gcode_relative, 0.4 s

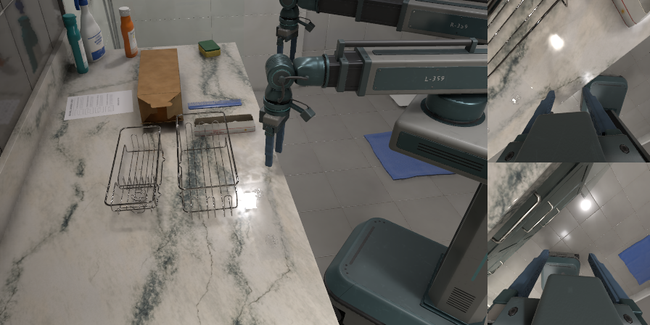R 657 -54 34, 0 0 -100, 0 -100 0, 80. L 394 440 34, 0 0 -100, 16 -99 0, 56. Camera -34 1176 689, 45 -63 -63, -81 -58 1

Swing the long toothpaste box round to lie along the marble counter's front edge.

T2 G91 G1 X50.3 Y-70.4 Z-0.5 A0.2 B0.3 C15.7 S56.0
